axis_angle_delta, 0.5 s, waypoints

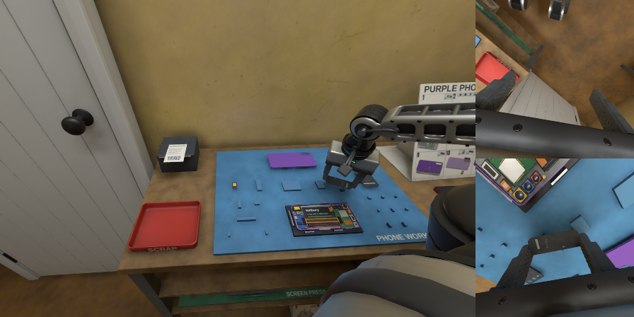R 280 -531 57, 9 -15 -98, 86 50 0, 69. L 300 150 305, 0 0 -100, 0 100 0, 110. Base. Head -35 39. Camera 110 -49 477, 63 -44 -64, -57 -82 0

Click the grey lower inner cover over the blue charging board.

right position: -0.7 10.7 0.6; rotation: 0.21 0.05 -0.98 35.3; gripper: 6.5
left position: 0.0 0.0 0.0
head: 0.1 0.0
